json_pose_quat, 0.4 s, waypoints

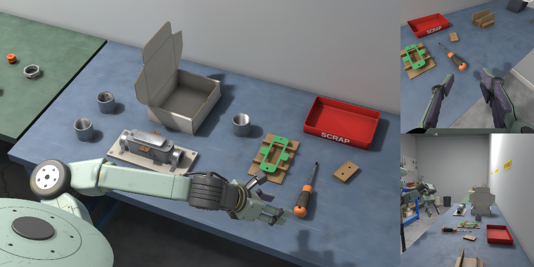R 695 -99 117, 65 -34 -68, -45 -90 3, 56. Base. Camera -44 -482 1249, 53 44 -72, 59 -80 -5
{"arm": {"position": [0.695, -0.099, 0.117], "rotation": [0.103, 0.893, -0.205, 0.388], "gripper": 0.056}, "base": [0.000, 0.000, 0.000]}

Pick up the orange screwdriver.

{"arm": {"position": [0.771, -0.113, 0.097], "rotation": [0.052, 0.906, 0.052, 0.416]}}
